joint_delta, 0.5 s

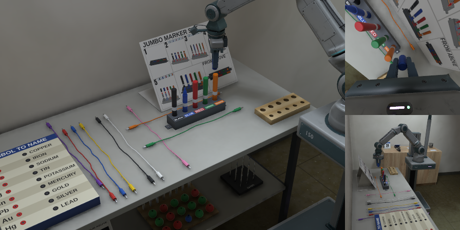R joints 77 40 4 86 -3 54 -42, 223 -553 188, 0 0 -100, -49 -87 0, 20. Torso joints 549. Base. Camera 1178 728 1055, -41 -71 -58, -85 52 -2

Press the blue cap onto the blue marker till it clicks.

R389504517429491567624480 B500500500
